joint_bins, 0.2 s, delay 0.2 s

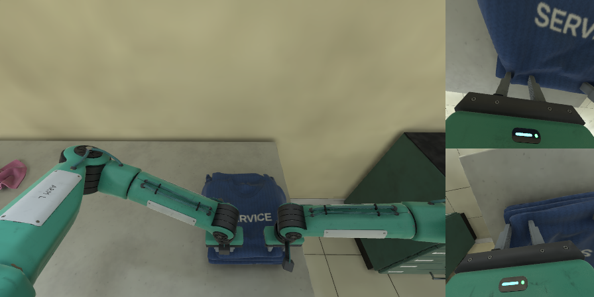R joints 55 48 -100 122 49 -74 -98, 364 -186 893, 0 0 -100, -1 100 0, 38. L joints 69 15 -114 110 59 -71 104, 362 -7 895, -1 -1 -100, -1 -100 1, 38. Torso joints 822. Base. Head 0 46. Camera 136 -2 1614, 70 0 -72, 0 -100 0

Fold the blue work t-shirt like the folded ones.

128 128 128 127 129 128 127 88 128 128 128 128 128 128 128 89 128 128 128 128 128 128
